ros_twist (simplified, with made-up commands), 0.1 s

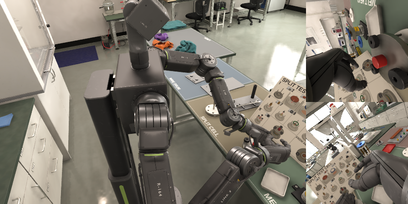R 490 -209 305, 49 83 -26, 84 -53 -10, 11, tips 13 22 104, 13 55 105, 5 37 62, -8 33 55, -18 33 50. L 578 -50 128, 77 28 -57, -34 94 0, 23, tips 13 -15 104, 13 -64 105, 5 -37 62, -8 -34 55, -18 -33 50. Base. Camera 76 -643 852, 1 80 -60, 99 -7 -8

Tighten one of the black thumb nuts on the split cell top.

right_twist: {linear: {x: 0.009, y: 0.061, z: -0.227}, angular: {x: -0.37, y: 0.10, z: 0.26}}
right_gripper: {position: 0.010}
right_thumb: {thumb_x: -0.010, thumb_y: -0.039, thumb_z: 0.008}
right_index: {index_x: -0.010, index_y: 0.054, index_z: 0.007}
right_middle: {middle_x: 0.000, middle_y: 0.000, middle_z: 0.000}
right_ring: {ring_x: 0.000, ring_y: 0.000, ring_z: 0.000}
right_little: {little_x: 0.000, little_y: 0.000, little_z: 0.000}
left_twist: {linear: {x: 0.000, y: 0.000, z: 0.000}, angular: {x: 0.00, y: 0.00, z: 0.00}}
left_gripper: {position: 0.023}
left_thumb: {thumb_x: 0.000, thumb_y: 0.000, thumb_z: 0.000}
left_index: {index_x: 0.000, index_y: 0.000, index_z: 0.000}
left_middle: {middle_x: 0.000, middle_y: 0.000, middle_z: 0.000}
left_ring: {ring_x: 0.000, ring_y: 0.000, ring_z: 0.000}
left_little: {little_x: 0.000, little_y: 0.000, little_z: 0.000}
cmd_vel: {linear: {x: 0.000, y: 0.000}, angular: {z: 0.00}}
